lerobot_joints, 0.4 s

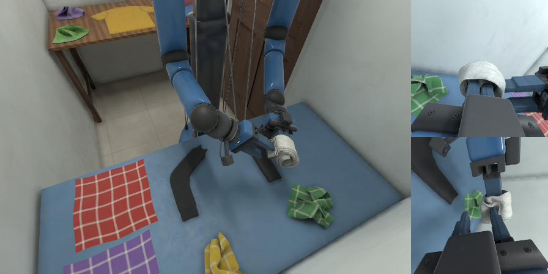R joints 4 -7 107 52 -76 -159, 475 -69 933, 39 74 -55, 24 49 84, 41. L joints -31 -13 91 17 13 0, 502 -16 940, 89 -45 1, -43 -86 28, 6. Torso joints 739. Base. Camera 718 -380 1444, -55 25 -79, 39 92 2
{"right_j1.pos": 3.6, "right_j2.pos": -7.4, "right_j3.pos": 107.0, "right_j4.pos": 52.1, "right_j5.pos": -76.0, "right_j6.pos": -159.2, "right_grip.pos": 43, "left_j1.pos": -30.5, "left_j2.pos": -12.8, "left_j3.pos": 90.6, "left_j4.pos": 16.9, "left_j5.pos": 13.3, "left_j6.pos": 0.0, "left_grip.pos": 7, "t1.pos": 739.3, "forward.pos": 0.0, "left.pos": 0.0, "turn_left.pos": 0.0}

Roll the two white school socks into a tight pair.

{"right_j1.pos": 6.1, "right_j2.pos": -8.3, "right_j3.pos": 109.6, "right_j4.pos": 52.6, "right_j5.pos": -79.0, "right_j6.pos": -159.2, "right_grip.pos": 61, "left_j1.pos": -30.5, "left_j2.pos": -12.8, "left_j3.pos": 90.6, "left_j4.pos": 16.9, "left_j5.pos": 13.3, "left_j6.pos": -0.1, "left_grip.pos": 0, "t1.pos": 739.3, "forward.pos": 0.0, "left.pos": -0.1, "turn_left.pos": 0.0}
